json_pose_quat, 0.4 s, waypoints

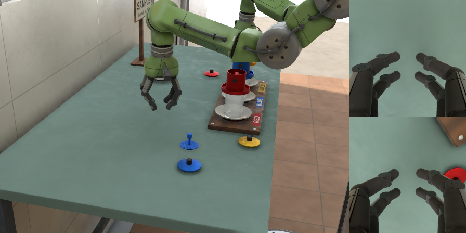R 400 -414 65, 9 -7 -99, 57 82 0, 27, tips 18 -21 147, 18 22 146, -18 21 147, -18 -21 146. L 483 166 77, 6 -10 -99, 83 56 -1, 25, tips 18 20 147, 18 -20 147, -18 -20 146, -18 21 146. Base. Camera 19 1214 557, 34 -84 -42, -92 -38 2
{"right": {"position": [0.400, -0.414, 0.065], "rotation": [0.056, 0.296, 0.953, -0.020], "gripper": 0.027, "thumb": [0.018, -0.021, 0.147], "index": [0.018, 0.022, 0.146], "middle": [-0.018, 0.021, 0.147], "ring": [-0.018, -0.021, 0.146]}, "left": {"position": [0.483, 0.166, 0.077], "rotation": [0.050, 0.470, 0.881, -0.030], "gripper": 0.025, "thumb": [0.018, 0.020, 0.147], "index": [0.018, -0.020, 0.147], "middle": [-0.018, -0.020, 0.146], "ring": [-0.018, 0.021, 0.146]}, "base": [0.000, 0.000, 0.000]}

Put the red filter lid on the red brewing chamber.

{"right": {"position": [0.399, -0.414, 0.066], "rotation": [0.056, 0.296, 0.953, -0.019], "thumb": [0.018, -0.021, 0.146], "index": [0.018, 0.021, 0.146], "middle": [-0.018, 0.021, 0.146]}, "left": {"position": [0.482, 0.165, 0.077]}, "base": [-0.013, -0.056, 0.219]}
